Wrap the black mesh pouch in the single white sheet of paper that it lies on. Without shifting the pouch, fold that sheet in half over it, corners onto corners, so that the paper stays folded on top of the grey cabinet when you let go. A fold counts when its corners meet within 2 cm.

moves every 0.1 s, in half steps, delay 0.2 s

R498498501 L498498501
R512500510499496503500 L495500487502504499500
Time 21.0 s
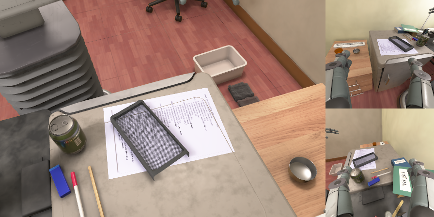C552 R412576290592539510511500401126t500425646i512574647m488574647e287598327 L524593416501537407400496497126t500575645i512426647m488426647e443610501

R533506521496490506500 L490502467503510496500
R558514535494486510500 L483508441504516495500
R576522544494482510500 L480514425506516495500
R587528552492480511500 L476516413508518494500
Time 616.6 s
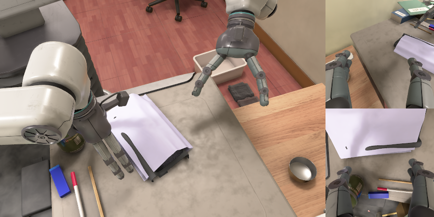C552 R460619318510599509554502416126t500425645i512573647m488574646e361560303 L529607343480558421405508530126t500575645i512426647m488426647e504592474

R496458475514504475500
R494458476514502475500
R494462479515500477500
R495472485510500484500
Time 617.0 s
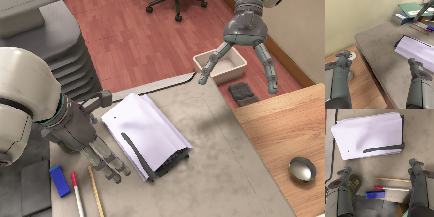C552 R460611313526595517551501414126t500425645i512574647m488575647e352562300 L531603345480558421405508530126t500575645i512426647m488426647e505589476

hold
hold
L499496503
hold
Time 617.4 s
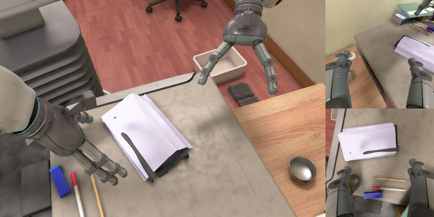C552 R460607311535591522551502414126t500425645i512574647m488574647e346564298 L531603345480558421405508530126t500575645i512426647m488426647e505589476

hold
hold
hold
hold
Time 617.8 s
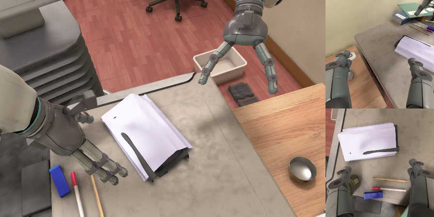C552 R460607311535591522551502414126t500425645i512574647m488574647e346564298 L531603345480558421405508530126t500575645i512426647m488426647e505589476

hold
hold
hold
hold
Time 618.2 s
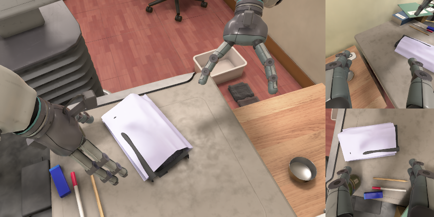C552 R460607311535591522551502414126t500425645i512574647m488574647e346564298 L531603345480558421405508530126t500575645i512426647m488426647e505589476

done
